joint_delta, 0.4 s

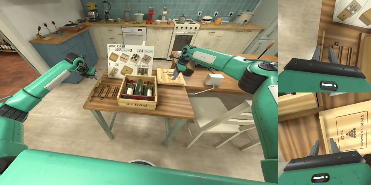R joints 95 24 -106 52 -66 77 -65, 782 -202 108, 0 21 -98, 100 0 -1, 37. L joints 55 58 -45 96 -118 83 26, 677 429 118, 42 0 -91, -2 -100 -1, 29. Torso joints 573. Base. Head 7 46. Camera 136 11 565, 69 8 -72, 11 -99 0

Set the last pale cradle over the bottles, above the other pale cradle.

L498502500493491497510500 B500500500
